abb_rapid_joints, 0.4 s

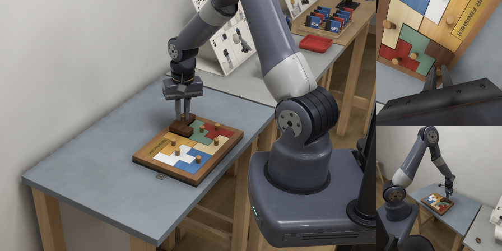R joints 52 43 95 0 42 27, 322 -337 59, 0 0 -100, 98 19 0, 14. Torso joints 550. Base. Camera 409 981 887, -7 -83 -55, -100 7 1
MoveAbsJ [52.1,42.7,95.5,0.1,41.7,26.9], vmax, fine, tool0;
g_MoveTo 14.5;
Set_torso [549.9];
Set_base [0.0,0.0,0.0];

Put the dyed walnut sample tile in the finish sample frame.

MoveAbsJ [52.1,43.5,95.5,0.1,40.9,26.9], vmax, fine, tool0;
g_MoveTo 0.0;
Set_base [0.0,-0.2,0.0];
